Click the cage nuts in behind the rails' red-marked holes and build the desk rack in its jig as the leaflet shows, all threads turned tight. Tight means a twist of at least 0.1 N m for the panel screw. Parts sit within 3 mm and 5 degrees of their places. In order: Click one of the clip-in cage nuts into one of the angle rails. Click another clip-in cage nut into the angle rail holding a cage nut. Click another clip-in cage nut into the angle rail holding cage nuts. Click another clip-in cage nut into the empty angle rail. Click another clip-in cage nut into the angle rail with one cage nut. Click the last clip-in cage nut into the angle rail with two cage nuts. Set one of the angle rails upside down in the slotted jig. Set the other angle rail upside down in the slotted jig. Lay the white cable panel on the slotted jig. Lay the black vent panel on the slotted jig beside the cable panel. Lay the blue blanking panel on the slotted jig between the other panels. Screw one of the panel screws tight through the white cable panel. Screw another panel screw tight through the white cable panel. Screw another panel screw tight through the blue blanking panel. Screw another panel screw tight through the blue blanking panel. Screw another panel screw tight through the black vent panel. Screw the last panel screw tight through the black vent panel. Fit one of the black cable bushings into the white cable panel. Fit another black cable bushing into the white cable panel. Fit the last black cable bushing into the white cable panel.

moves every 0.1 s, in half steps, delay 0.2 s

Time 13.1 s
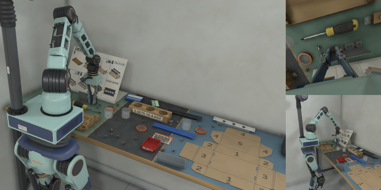C527 R440733674500600500407499538017e411592630

hold
hold
hold
hold
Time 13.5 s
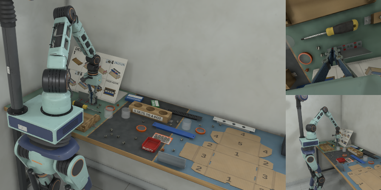C527 R440733674500600500407499538000e411592630

R500506500
R500510500
R500508500
hold
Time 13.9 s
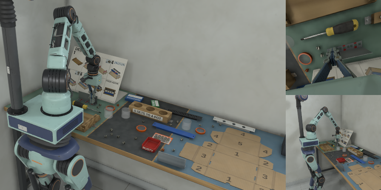C527 R440733674499600500407499538000e411592631

R500504500
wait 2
R500512500
R500520500
R500528500
R500536500498500499500
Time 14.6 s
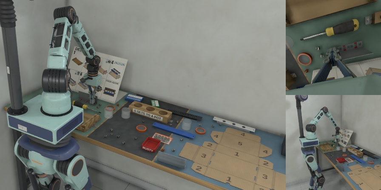C527 R440734674500600501407499538000e412593631

R500538500
hold
hold
R499498502
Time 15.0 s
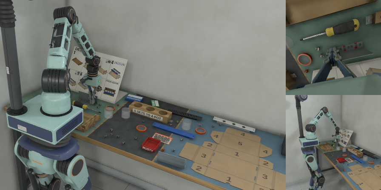C527 R440734674500600501408499538000e412593631

R499460502
R492412503500508500500
R476386505500518500524
R442408519500544500500
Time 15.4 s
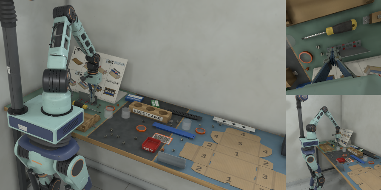C527 R439725675500600501408500540000e409588626

R410448529498570499500
R388478535498586499500
R382494539500590500500e404528497
R377500540502594501500e404536497
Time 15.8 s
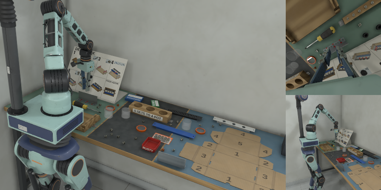C527 R422712680500600500435500576024e395584619

R380504539500592500500e411542495
R395514534500582500500e425546499
R415530527502568501500e439548505
R442550519502548501500
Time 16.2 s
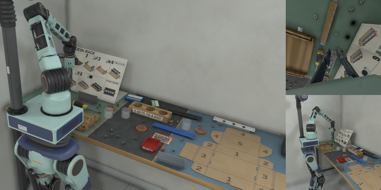C527 R397713688501600499495501600024e375593619

R467564512502528501500
R487570505501512503500
R497562501
R503538499502500501500
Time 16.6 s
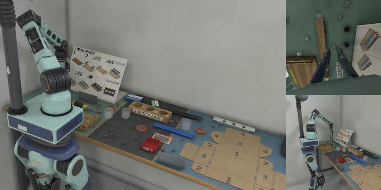C527 R388723690501600500519500598024e369601621

hold
R500500500
hold
hold
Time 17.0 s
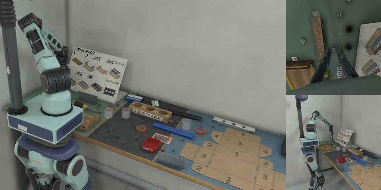C527 R388730690500600500520500598024e369606625

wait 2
R499510502500500500493
R497522503
R497528503
R499524502
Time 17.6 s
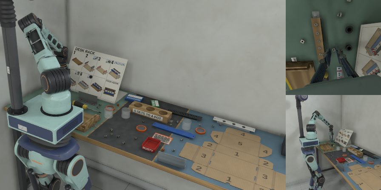C527 R388732691500600500520500598018e369606625

R500512500499500502500
R500504500
hold
hold
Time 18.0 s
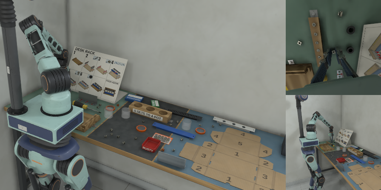C527 R388735691499600500520500598017e369609627

R500504500500500500492
R500504500500500500492
R500502500500500500492
R500502500500500500494
R500502500500500500494
